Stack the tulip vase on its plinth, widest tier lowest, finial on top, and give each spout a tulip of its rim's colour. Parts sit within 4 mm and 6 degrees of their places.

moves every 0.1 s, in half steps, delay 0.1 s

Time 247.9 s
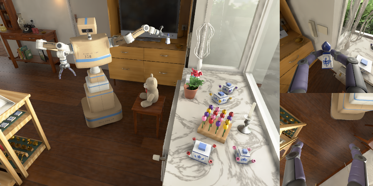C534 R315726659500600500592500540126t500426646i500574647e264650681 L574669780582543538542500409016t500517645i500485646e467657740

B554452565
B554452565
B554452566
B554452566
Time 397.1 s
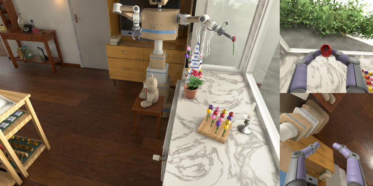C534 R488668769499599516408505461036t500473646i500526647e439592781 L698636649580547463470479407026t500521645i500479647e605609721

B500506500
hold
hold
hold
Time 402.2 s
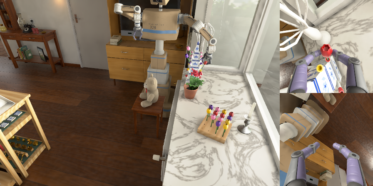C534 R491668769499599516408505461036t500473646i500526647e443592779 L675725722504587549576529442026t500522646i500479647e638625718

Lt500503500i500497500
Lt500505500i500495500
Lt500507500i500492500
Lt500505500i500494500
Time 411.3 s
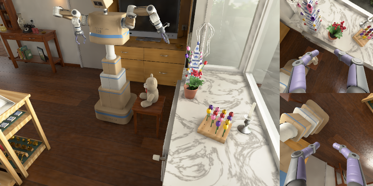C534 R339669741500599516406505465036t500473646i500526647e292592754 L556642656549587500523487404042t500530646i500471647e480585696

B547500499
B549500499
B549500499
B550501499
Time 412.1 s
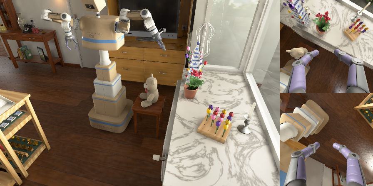C534 R327668702499599516406505466036t500473646i500526647e280592715 L544642616549587500523487403042t500530646i500471647e467585656

B551501499
B551501499
B549500499
B550500499
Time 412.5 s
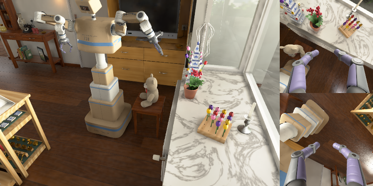C534 R320669681500599516406505466036t500473646i500526647e273592695 L536642595549587500522487403042t500530646i500471647e461585636

B549500499
B549501499
B548500499
B547500499
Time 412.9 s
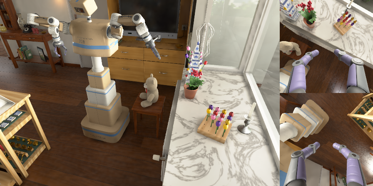C534 R313668662500599516406505466036t500473646i500526647e266592675 L530641575549587500522487403042t500530646i500471647e454585615

B548500499
B546501499
B544501499
B544500499
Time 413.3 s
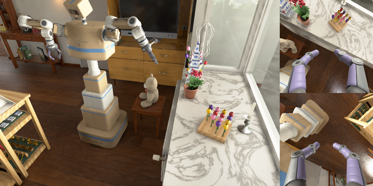C534 R307669643500599516406505467036t500473646i500526647e260592657 L523642555549587500522487403042t500530646i500471647e447585596

B543500499
B542500499
B541500499
B540500499
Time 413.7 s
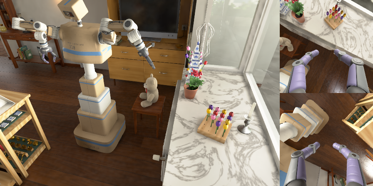C534 R301669626500599516406505467036t500473646i500526647e254592640 L517642538549587499522487403042t500530646i500471647e441585579

B538501499
B535501499
B534500499
B533500500
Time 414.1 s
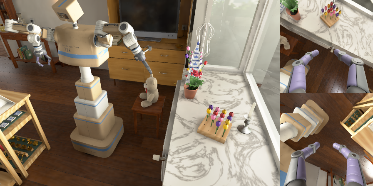C534 R296669611500599516406505467036t500473646i500526647e249592625 L512642522549587499521487403042t500530646i500471647e436585564

B531500500
B529500499
B527500499
B526501500
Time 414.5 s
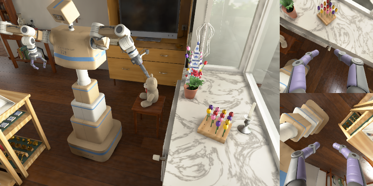C534 R291669599500599516406505467036t500473646i500526647e245592613 L507642509549587499521487403042t500530646i500471647e431585551

B523501500
B521500499
B519500499
B517500500
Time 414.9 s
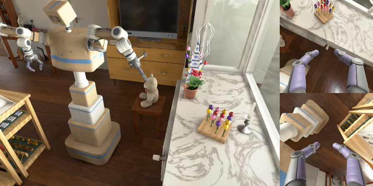C534 R289668589500599516406505467036t500473646i500526647e241592603 L504642499549587499521487403042t500530646i500471647e428585541

B515500500
B513500500
B511500500
B509500500
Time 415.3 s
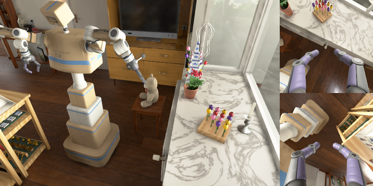C534 R286669583500599516406505467036t500473646i500526647e239592597 L501642493549587499521487403042t500530646i500471647e426585535

B506500500
B504500500
hold
B503505503
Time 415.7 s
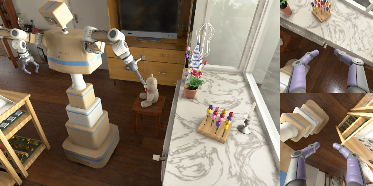C534 R285669580500599516406505467036t500473646i500526647e238592594 L500642490549587499521487403042t500530646i500471647e425585532

B506514509
B511526516
B516537523
B520548530
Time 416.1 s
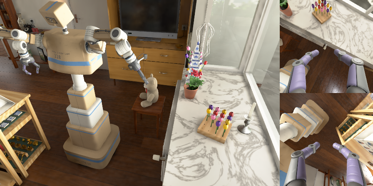C534 R289669575500599515406505465036t500473646i500526647e243592587 L507641491549587500523487404042t500530646i500471647e432585530

B522554534
B524558537
B525559538
B524558537
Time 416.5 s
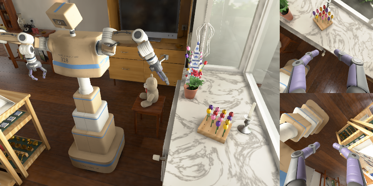C534 R314669553498599516410505456036t500473646i500526647e266592561 L538642490549587505533487406042t500530646i500471647e458585522

B523555535
B520548531
B517540526
B513529519
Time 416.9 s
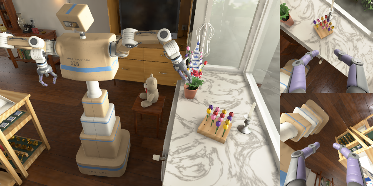C534 R340668533496599515415505447036t500473646i500526647e291592536 L570642493548587510542487410042t500530646i500471647e486585517

B508517511
hold
hold
hold
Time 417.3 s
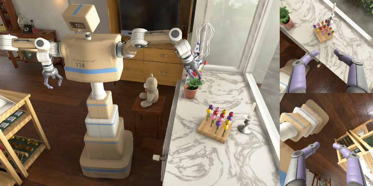C534 R350669526496599515417505444036t500473646i500526647e300592528 L581642495547587512545487412042t500530646i500471647e496584515

hold
hold
R502498501 L511520512501502498500
L518538524503506495500
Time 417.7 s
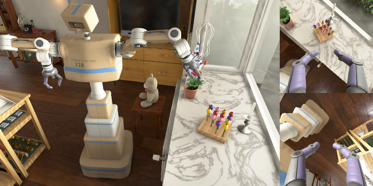C534 R350669526496599515417505444036t500473646i500526647e301592527 L581642495547587512545487412042t500530646i500471647e497585516

L527556535505512489500
L536570540506514487500
L540580545507516486500
L541580546510518485500
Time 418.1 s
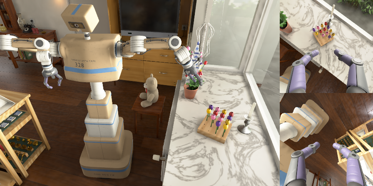C534 R349669526496599515417505444036t500473646i500526647e300592528 L587654501553584511538488408042t500530646i500471647e496594510

L543582547511520483500
L541582546508518484500
L540582545508518484500
L541582546507516486500
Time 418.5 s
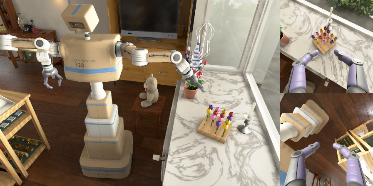C534 R349669526496599515417505444036t500473646i500526647e300592528 L597671510563577509525491403042t500530646i500471647e497611505

L542582545506514487500
L542586545506514487500e528580511
L541584544505512489500
L541582544504510491500
